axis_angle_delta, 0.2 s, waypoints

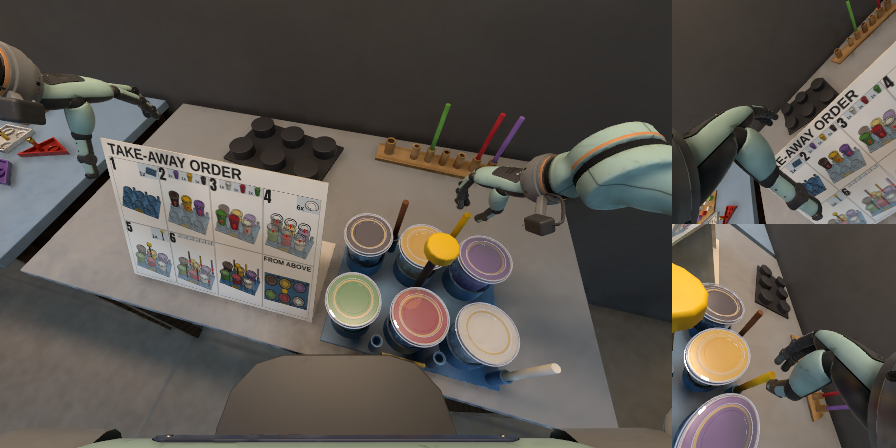R 393 -236 201, 0 1 -100, 87 50 0, 22, tips 12 22 104, 20 57 105, 5 56 105. L 417 294 326, 0 0 -100, -97 24 0, 81, tips 13 24 95, 18 -102 96, 3 -103 97. Base. Head 0 52. Camera 108 0 584, 56 0 -83, 0 -100 0

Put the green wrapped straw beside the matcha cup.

right position: 0.0 0.0 0.2; gripper: 2.2; thumb: 0.0 0.0 0.0; index: 0.0 -0.1 0.0; middle: 0.0 0.0 0.0
left position: 0.1 0.0 0.0; thumb: 0.0 0.0 0.0; index: 0.0 0.0 0.0; middle: 0.0 0.0 0.0
base: 0.0 0.0 0.1
